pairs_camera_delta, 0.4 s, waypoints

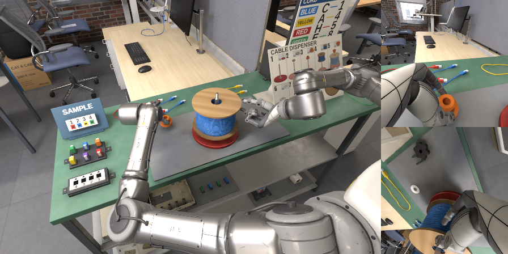R 206 -79 811, -76 -43 49, 3 73 69, 13, tips 15 30 134, 16 71 136, 7 47 80, -11 44 71. L -112 -39 951, 58 40 70, 39 62 -68, 20, tips 14 -24 134, 16 -74 135, 7 -47 76, -11 -43 67. Base. Camera 1526, -3 -73 -69

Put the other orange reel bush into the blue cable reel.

R: position x=-18 y=+14 z=-32 rotation rx=+0.0 ry=+0.1 rz=+0.1 grip=+19 thumb thumb_x=-3 thumb_y=-15 thumb_z=+0 index index_x=-1 index_y=+14 index_z=+0 middle middle_x=+0 middle_y=+0 middle_z=+0 ring ring_x=+0 ring_y=+0 ring_z=-1 | L: position x=+11 y=-7 z=-61 rotation rx=-0.6 ry=+7.1 rz=-17.1 grip=-15 thumb thumb_x=+1 thumb_y=-13 thumb_z=-2 index index_x=+2 index_y=+14 index_z=-3 middle middle_x=+0 middle_y=+0 middle_z=-5 ring ring_x=+0 ring_y=-1 ring_z=-4 | base forward=+0 left=+0 turn_left=+0.0
